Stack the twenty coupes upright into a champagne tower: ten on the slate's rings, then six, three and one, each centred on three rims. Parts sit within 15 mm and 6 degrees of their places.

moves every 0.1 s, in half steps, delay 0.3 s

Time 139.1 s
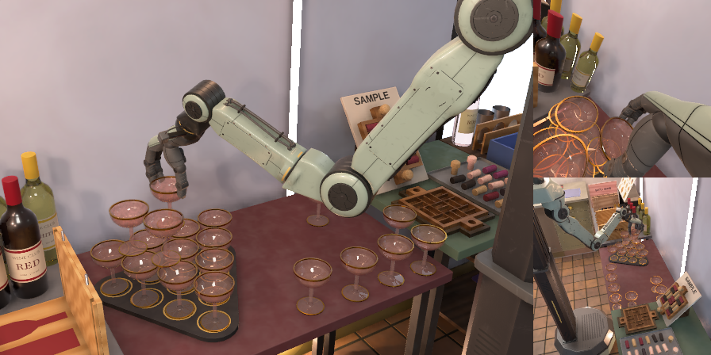C527 R440659554501600500432500573078t519508649i531605650m508605650r487552567e538631503

hold
R500500500500498500500
hold
R502504502
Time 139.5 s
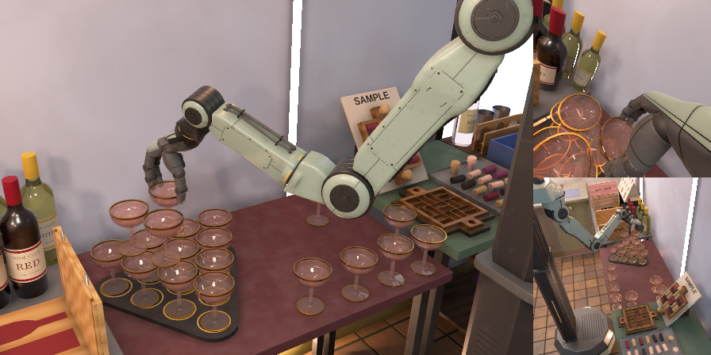C527 R440661554500600500432500573078t519508649i531605650m508605650r487552567e538631502

R502514500
R501522496
R499520494
R499514496
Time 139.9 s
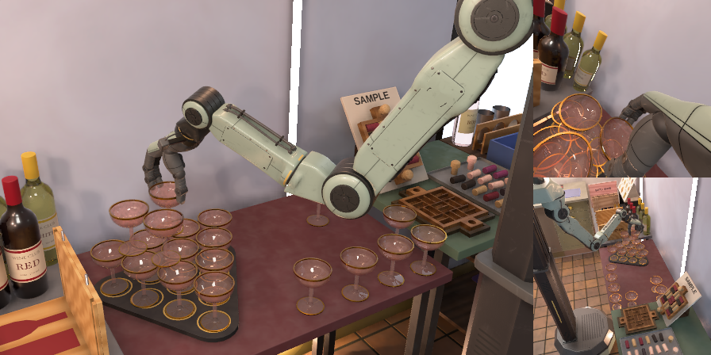C527 R440661554500600500431500572078t519508649i531605650m508605650r487552567e539631502

R500508498
R500504500t501507500i499497500m500497500
Rt500501500i500499500m500499500
Rt500499500i500501500m500501500
